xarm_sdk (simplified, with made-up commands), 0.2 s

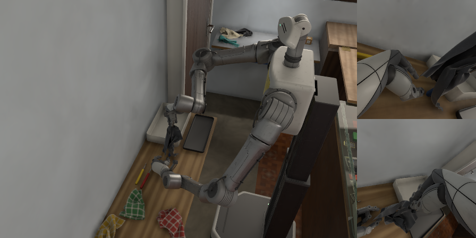R 558 48 262, 0 0 -100, 65 -76 0, 0, tips 17 41 135, 25 53 135, 6 52 136, -11 51 132. L 588 97 32, 0 -91 -42, -100 0 0, 14, tips 15 -30 134, 16 -72 136, 7 -47 80, -11 -44 71. Base. Camera 178 1222 1371, 21 -72 -66, -96 -29 1
right.set_servo_cartesian([558.3, 47.9, 262.2, 180.0, 0.1, 40.2])
right.set_gripper_position(0)
right.move_thumb(17.0, 41.4, 134.9)
right.move_index(24.7, 53.3, 135.4)
right.move_middle(6.3, 52.4, 136.4)
right.move_ring(-11.1, 51.2, 131.7)
left.set_servo_cartesian([588.2, 97.2, 32.3, -180.0, -65.2, -89.8])
left.set_gripper_position(116)
left.move_thumb(15.1, -29.5, 134.5)
left.move_index(16.1, -72.2, 135.7)
left.move_middle(7.0, -47.4, 80.2)
left.move_ring(-11.0, -43.6, 71.1)
base.move(0.0, 0.0, 0.0)

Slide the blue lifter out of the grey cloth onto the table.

right.set_servo_cartesian([558.5, 47.9, 262.2, 180.0, 0.1, 40.2])
right.set_gripper_position(1)
right.move_thumb(20.0, 65.4, 125.9)
right.move_index(21.6, 40.9, 130.4)
right.move_middle(5.7, 44.8, 132.3)
left.set_servo_cartesian([589.8, 83.1, 32.1, -180.0, -65.0, -89.8])
left.set_gripper_position(115)
left.move_thumb(15.0, -30.0, 134.7)
left.move_index(15.9, -72.5, 135.7)
left.move_middle(6.9, -47.4, 80.2)
left.move_ring(-11.0, -43.6, 71.0)
